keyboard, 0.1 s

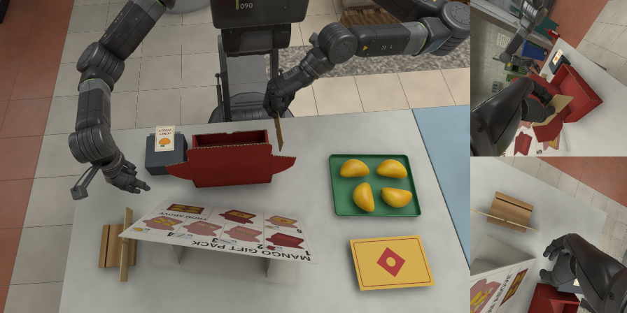R -283 760 244, 60 78 -17, -76 63 19, 27, tips 15 26 125, 24 67 126, 6 67 125, -10 40 66, -22 39 60. L 94 678 427, -8 90 -43, 99 10 3, 0, tips 16 -41 124, 23 -54 125, 7 -54 125, -10 -42 56, -22 -42 51. Base. Camera 894, -3 92 40, 100 3 0

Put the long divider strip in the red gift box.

R> a7 f5 s9 i1 q2 j5
